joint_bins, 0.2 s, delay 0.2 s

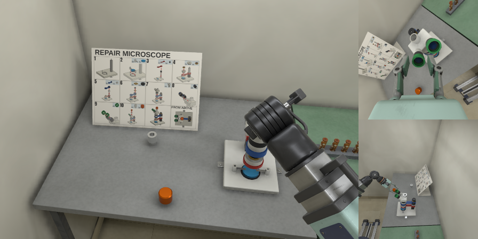R joints 46 111 17 17 -35 -80 87, 346 -496 319, -10 -72 -69, -71 54 -46, 44. Torso joints 587. Base. Camera 486 142 891, 9 -73 -67, -99 -12 1

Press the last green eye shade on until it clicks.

128 128 128 128 128 128 128 51 128 128 128 128
